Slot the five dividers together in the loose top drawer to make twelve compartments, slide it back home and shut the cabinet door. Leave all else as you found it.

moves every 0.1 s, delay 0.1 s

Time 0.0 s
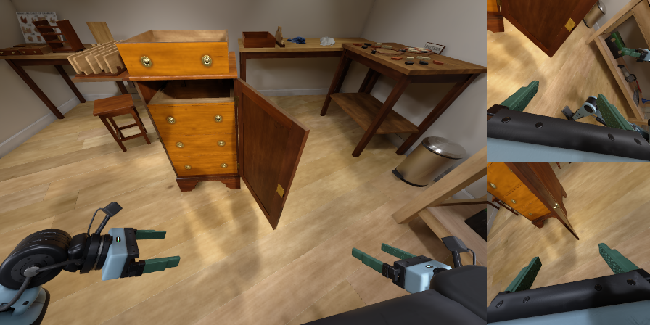C546 R587624287467566568594529519110e612589173 L453614287572564528563458435110e383604205 E489545

hold
R500498500 L500498500
R500493500e495500500 L500493500e497490500
R500487500e492498500 L500486500e495481500
R500481501501500500500e493493500 L500481500e495476500
R500477501e495490500 L500477500e495475501
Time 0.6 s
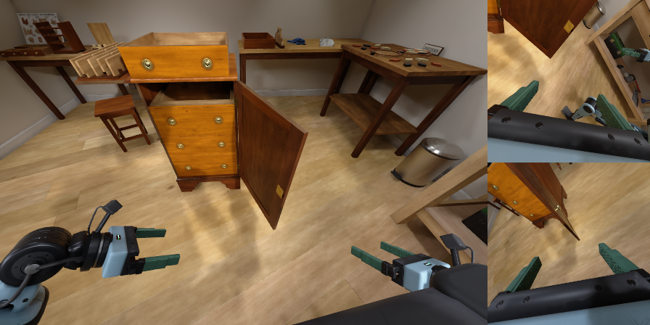C546 R587624289467565568594529519110e610592175 L452613289572564528563458435110e381602207 E489545

R500474500e497488501 L500474501501500500500e495474502
R500477500e498488501 L500477500e496476501
R500479500e498488501 L500479500e498478501
R500480501e498488501 L500480500e499479501
R500481501e498487501 L500481500e499479500
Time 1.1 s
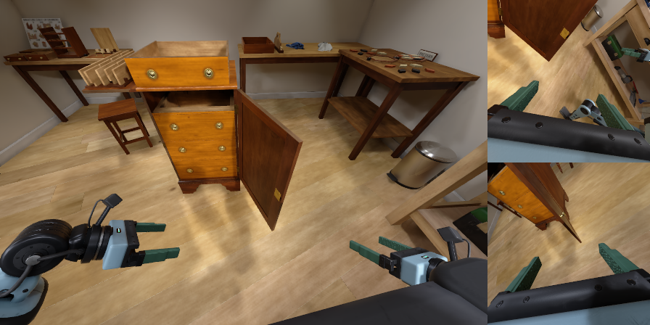C546 R586622292467565568594529519110e608598179 L452611292572564528563458435110e379601211 E489545

R500481500e498486501 L500481500e499478500
R500480500e498485501 L500480500e499478501
R500478500e499485501 L499478501e498477501
R500479500e499485501 L500479500e498477501
R500480500e498486501 L500480500e499478500
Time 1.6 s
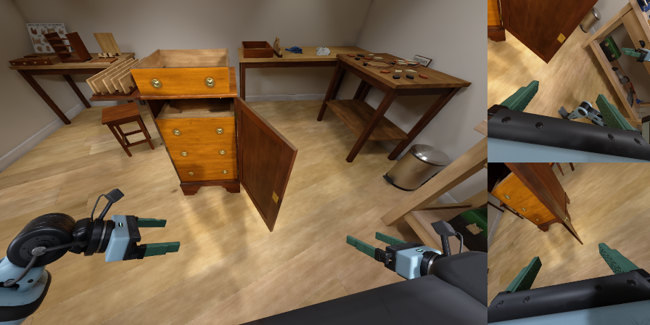C546 R586622295467565568594529519110e606602182 L451611295572564528563458435110e377600214 E489545

R500481500e497485501 L500480500e499478500
R500481500e498485501 L500481500e499477499
R500480500e498485501 L500481499e499476499
R500483499e497485500 L500484499e499476498
R500489499e495486499 L500489500499500500500e500479497
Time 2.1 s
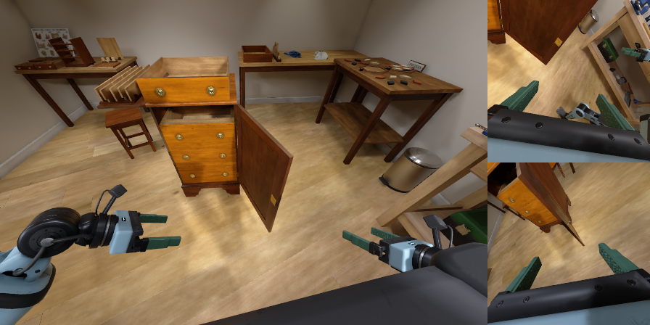C546 R585624299467565568594529519110e604605186 L450613299572564528563458435110e376599217 E489545

R500496499499500500500e496492499 L500496500e500487498
hold
L500501499
hold
hold
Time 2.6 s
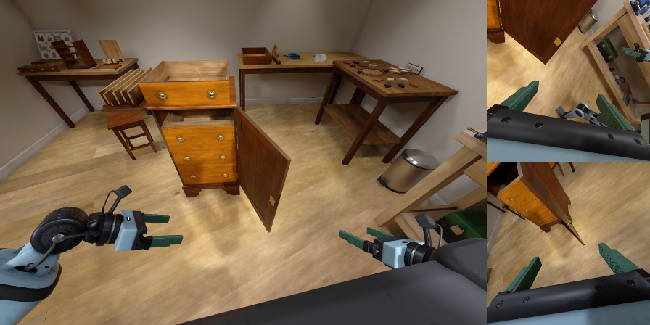C546 R585627300467566568594529518110e603606188 L450616300572564528563458435110e376599218 E489545

hold
E512492
E538475
E567456
E584445
E578448
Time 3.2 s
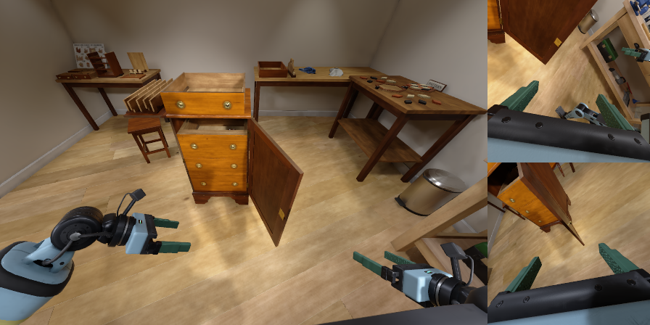C539 R596629283479566572596529502110e594608169 L463618306575564515551458425110e376601239 E499539

E552465
hold
hold
hold
hold
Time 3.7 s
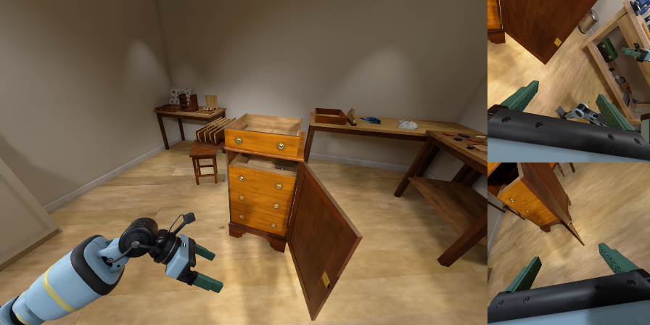C531 R605632259496566575594529480110e578612148 L482621312577564497532458415110e381604266 E513530

hold
hold
R497498505501500501500 L499499501500500501500
R492496512502499504500 L498498502500499502494
R486492523503498507500 L496497505500498503500
R480488533504498510500 L494495508501498504494
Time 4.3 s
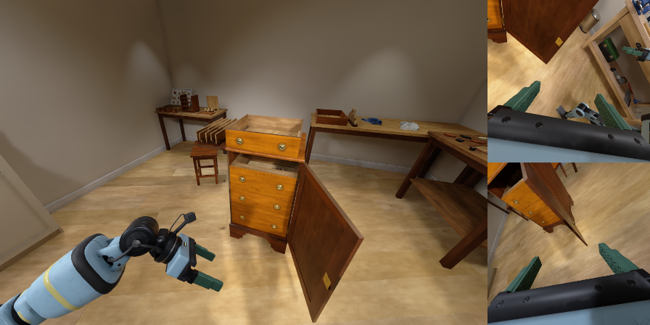C531 R602630264491563577592535482110e580615153 L481620313575566498535459416104e381603267 E513530

R471481543504497514500 L491492511502497506500
R465476548503495516500 L488491513502495507493
R464473546502494515500 L487490514502494507500
R465472542500495513500 L487489514501494507492
R466471536499495511500 L486488514502493507500
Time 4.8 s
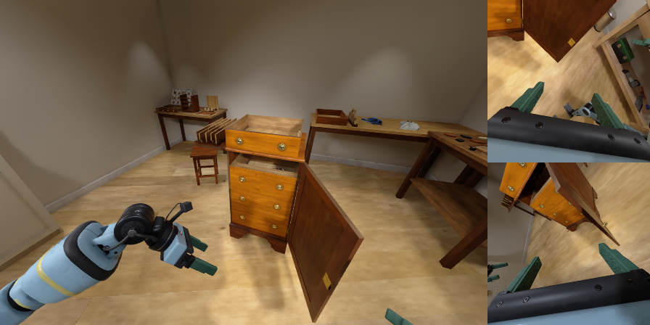C531 R584618289469554578580559491110e590625179 L474615320566575507547466418083e379598271 E513530

R469472531497495510500 L486488514502493507493
R472474526496496508500 L485487514502493507500
R475475523495498506500 L484487514503492506494
R479477519494499504500 L484486514503491506500
R483478516493500503500 L484485514503491506493
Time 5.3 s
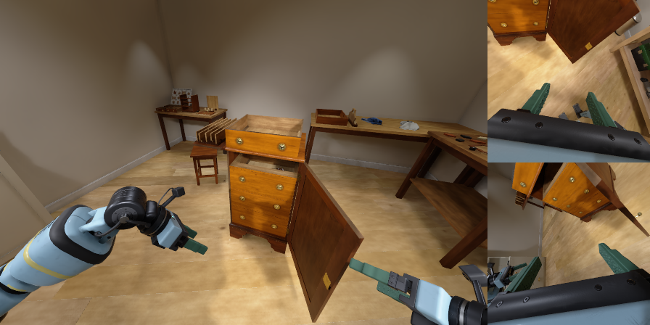C531 R569604303458555572572569490110e597626208 L466608327555582519562476425070e378592275 E513530

R488480514492502502500e504493545 L483485514503491505500
R492482513492504501500 L482485513503491505493
R496483511492507499500 L482484512503490505500
R501483510492509498500e512482532 L482482512504489504493
R507484508493511498500e520477525 L481482512504489504500
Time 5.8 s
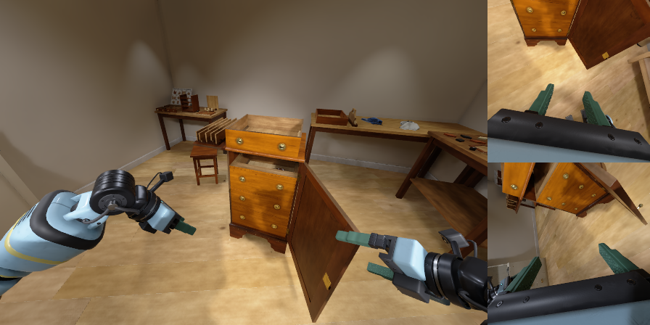C531 R566593310466566566569566470110e600619229 L455598335541584535578488439049e375586277 E513530

R512485507493512498500e523475520 L480482512504489504492
R517485506494515499500e523474518 L480482511504489503500
R521484506495517499500e523473515 L480481510504489502494
R525484504496519498500e525470511 L479481509504489502500
R529482503497520498500e527467506 L479479509504488502493
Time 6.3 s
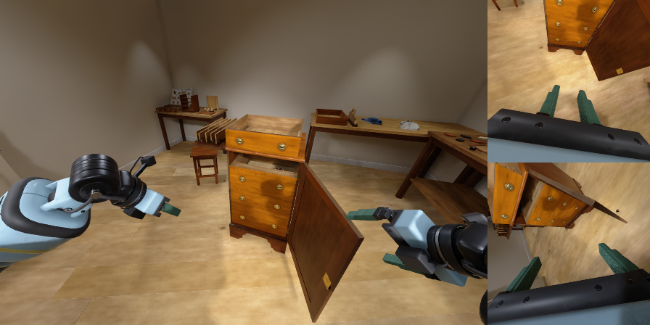C531 R577584313489574567557560443110e613604238 L444588340528583549590496456029e372580277 E513530

R533481501498522500500e527466502 L479480508504488502500
R535480499499523501500e525466499 L479480507505488501495
R532483498500521501500e521470496 L482483505504490501500
R526485497501517501500e517476495 L485486504503492501500
R518490497501511501500e512483495 L490491503503494500500
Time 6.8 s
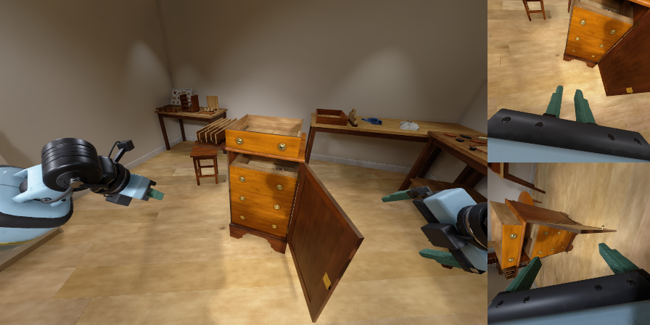C531 R593575312512574566531560426110e626588237 L434578343516580558596500474023e370575276 E513530

R511494498500507500500e508489496 L494495501502496500500
Re503494498
hold
hold
L500500501
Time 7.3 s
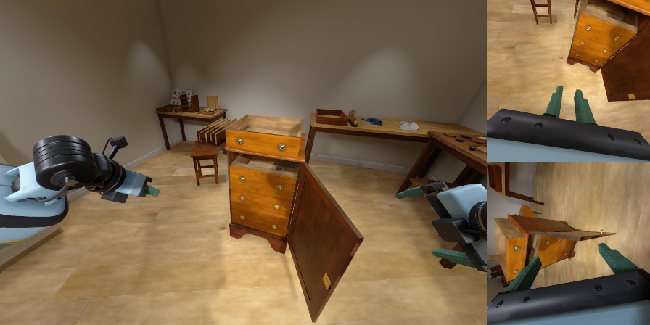C531 R595574312515574565528560425110e628585236 L433578344515579560597500476023e369575276 E513530

hold
Le495490498
Le490480495
Le490478494
Le493480495
Le493481495
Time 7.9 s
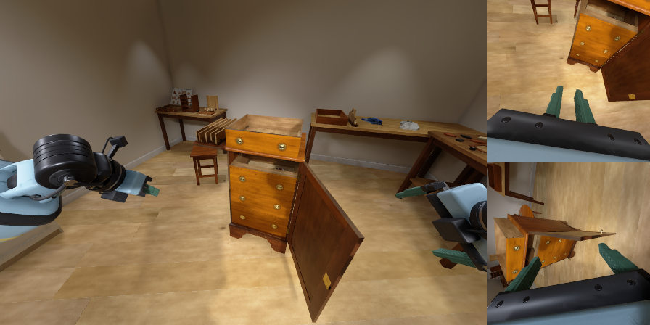C531 R595574312515574565528560425110e628585237 L433578344514579560597500476023e365566274 E513530

Le494483495
Le496485496
Le496486496
Le497487497
Le497489497
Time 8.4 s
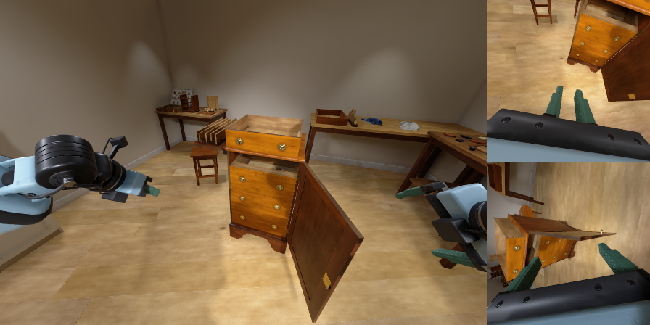C531 R595574312515574565528560425110e628585237 L433578344515579560597500476023e363558272 E513530

Le497491497
hold
hold
hold
hold
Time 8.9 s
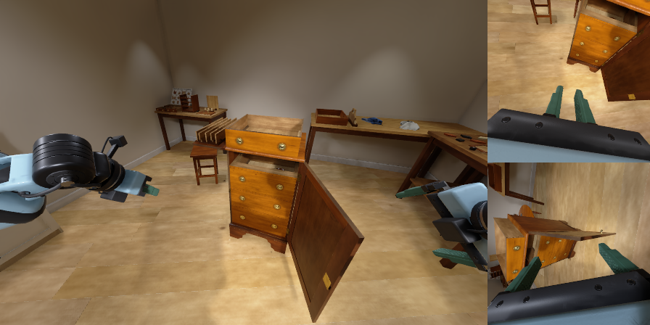C531 R595573312515574565528560425110e627585237 L433577344515579560597500476023e362555271 E513530

Re503496497
Re509487492
Re514479488
R501500500e515475487
Re514475487
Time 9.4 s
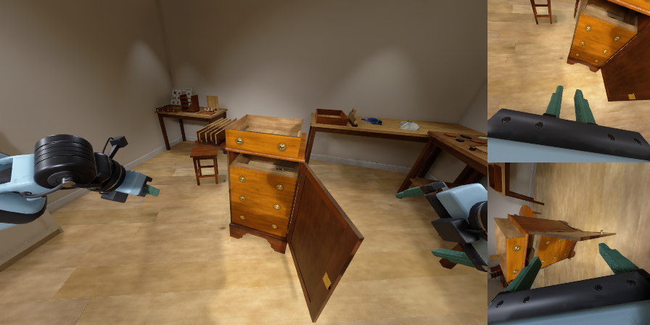C531 R595574312515574565529560425110e632577233 L433578344515579560597500476023e362555271 E513530

Re512475489
Re510476490
Re508477491
Re507481491
hold
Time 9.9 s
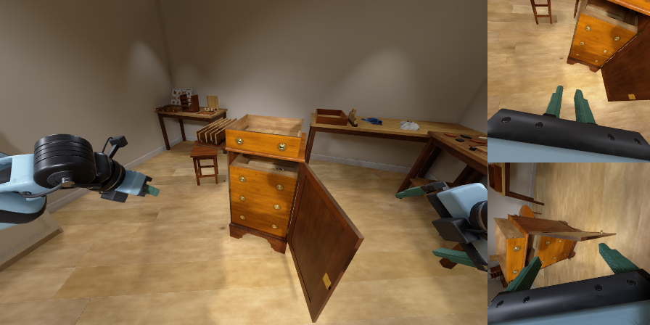C531 R595574312515574565529560425110e637565228 L433578344515579560597500476023e363555271 E513530

hold
hold
R500500500
B504501500
B509502499
B515504499
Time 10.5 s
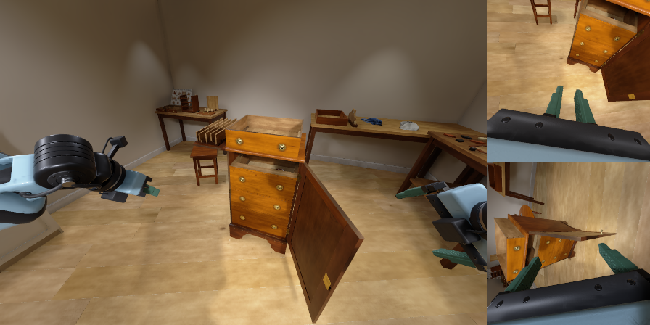C530 R595574312515574565529560425110e638564228 L433578344515579560597500476023e362555272 E513530

B520506498
L500501501 B526507498
B531508497
B536509497
B540510496
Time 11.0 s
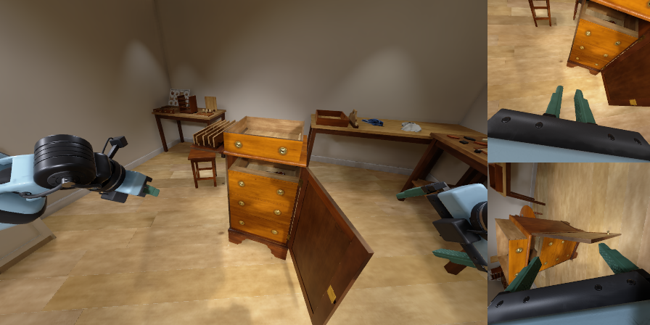C531 R595574312515574565529560425110e638564228 L433578344515579560597500476023e362555271 E513530

B544512496
B549513496
B553514496
B557515495
B560516494
